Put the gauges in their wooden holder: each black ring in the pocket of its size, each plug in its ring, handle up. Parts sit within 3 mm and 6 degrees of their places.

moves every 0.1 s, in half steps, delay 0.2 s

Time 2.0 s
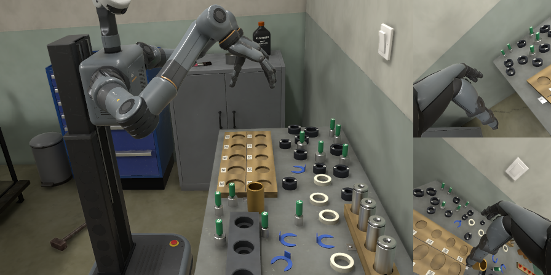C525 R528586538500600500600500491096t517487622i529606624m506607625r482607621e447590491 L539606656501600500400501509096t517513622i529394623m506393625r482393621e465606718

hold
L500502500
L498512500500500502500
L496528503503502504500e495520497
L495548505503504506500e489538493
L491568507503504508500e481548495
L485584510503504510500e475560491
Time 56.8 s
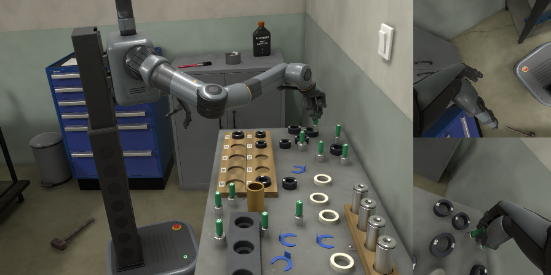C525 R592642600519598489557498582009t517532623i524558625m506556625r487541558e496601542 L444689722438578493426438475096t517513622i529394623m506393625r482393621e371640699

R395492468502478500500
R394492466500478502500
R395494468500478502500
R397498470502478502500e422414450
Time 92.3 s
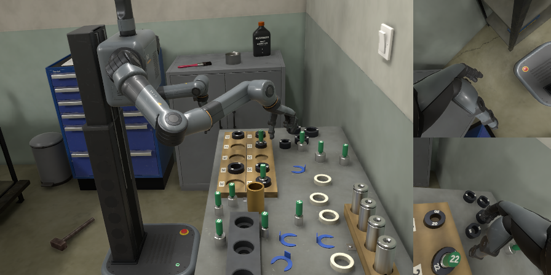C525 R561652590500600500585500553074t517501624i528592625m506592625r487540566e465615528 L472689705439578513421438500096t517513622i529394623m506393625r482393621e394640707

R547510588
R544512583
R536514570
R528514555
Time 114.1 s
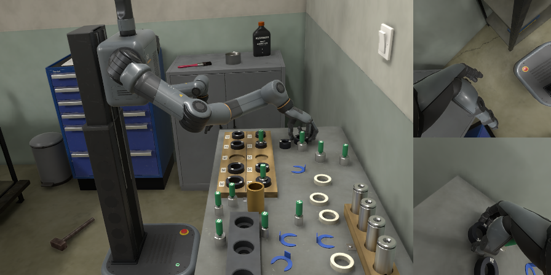C525 R581664597500600499597499477051t517512624i526578625m506580625r487540567e481616552 L472689705439578513421438500096t517513622i529394623m506393625r482393621e394640707

R495434497500498500500t501522497i499486498m500489498r500500497
R485410492500494500500r500500497
R463406481500482500500r500500497e488476443
R441418470500472500500t502522496m500490497r500500497e471480423
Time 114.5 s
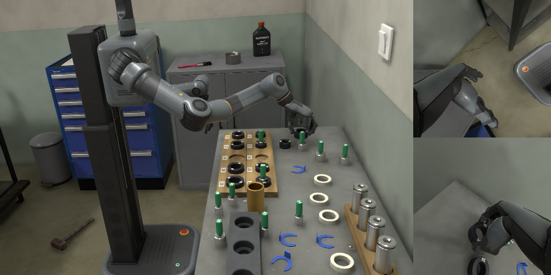C525 R580654597500600499598500479047t516513624i526577625m506578625r487540563e481614550 L472689705439578513422438500096t517513622i529394623m506393625r482393621e394640707

R426440462500466500500e454488416
R420458459500464502500r500501497e442490417
R418476459500462502500e435490422
R416488461500462502500e427488425
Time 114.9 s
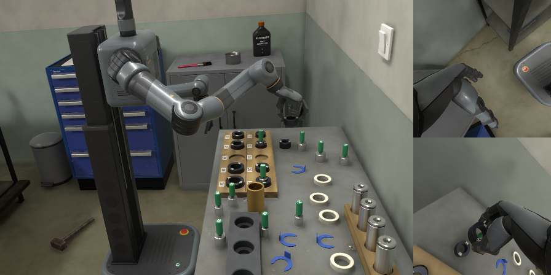C525 R567639591501600499600499499047t516513624i526576625m506577625r487540559e475611535 L472689705439578513422438500096t517513622i529394623m506393625r482393621e394641707

R416498461500462502500r500501499
R418504461500462502500
R418508459500462502500
R418512459500462502500
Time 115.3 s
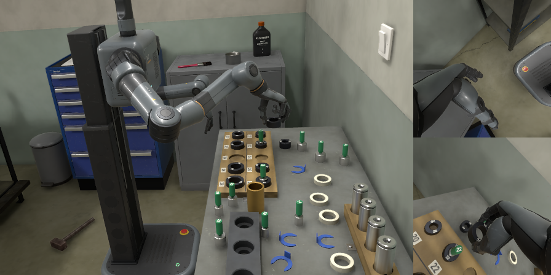C525 R549637582501600499596499527047t516513624i526576625m506577624r487541557e460608519 L472689705439578513422438500096t517513622i529394623m506393625r482393621e394641707

R418518459500462502500
R416524459500462502500
R418532459500462502500
R424538462500464500500
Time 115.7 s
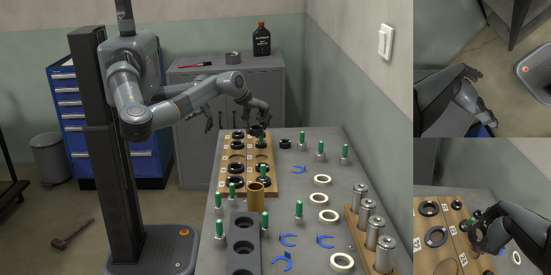C525 R532640573501600499585499553047t516513624i526576625m506577624r487542557e441601507 L472689705439578513422438500096t517513622i529394623m506393625r482393621e394641707

R437544470500472500500t503523497r500501499
R455544480500480502500
R476536489500488502500
R491524495
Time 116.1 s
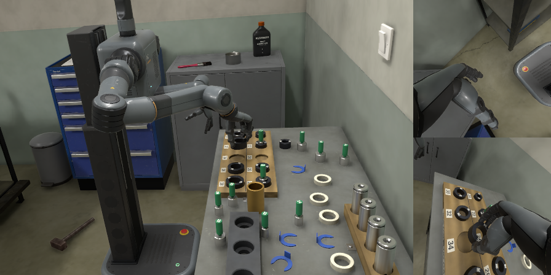C525 R517649566502600499570499571047t517513624i526576625m506577624r486542556e425590502 L472689705439578513421438500096t517513622i529394623m506393625r482393621e394641707

R498512498
R498502498
hold
hold
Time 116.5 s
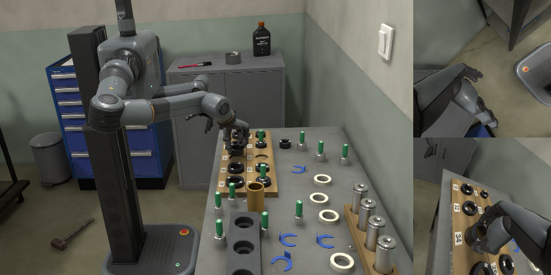C525 R515654565501600500567500574047t517513624i526576625m506577624r486543556e423590502 L472689705439578513422438500096t517513622i529394623m506393625r482393621e394641707

R500506502
R500514502
R500518502
R498516502
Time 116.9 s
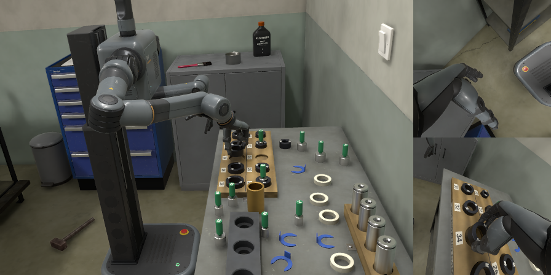C525 R515655565501600500568500574047t517513624i526576625m506577624r486543556e423590502 L472689705439578513421438500096t517513622i529394623m506393625r482393621e394641707

R498512500
R498512500
R500512500
R500510500
